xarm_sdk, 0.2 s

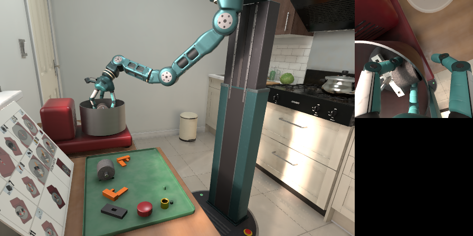R 515 -373 152, 16 -7 -98, -94 -31 -14, 70, tips 0 -37 153, 45 26 152, -37 21 157. Base. Camera 824 664 445, -58 -75 -31, -80 60 4
arm.set_servo_cartesian([514.7, -372.7, 152.4, -172.1, -6.5, -72.8])
arm.set_gripper_position(405)
arm.move_thumb(0.0, -36.7, 152.8)
arm.move_index(44.6, 25.7, 152.1)
arm.move_middle(-36.6, 21.1, 156.8)
base.move(0.0, 0.0, 0.0)

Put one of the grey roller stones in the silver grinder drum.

arm.set_servo_cartesian([515.0, -371.9, 146.3, -172.0, -6.5, -72.8])
arm.set_gripper_position(320)
arm.move_thumb(0.0, -26.9, 150.0)
arm.move_index(44.7, 26.2, 152.1)
arm.move_middle(-23.1, 13.0, 153.3)
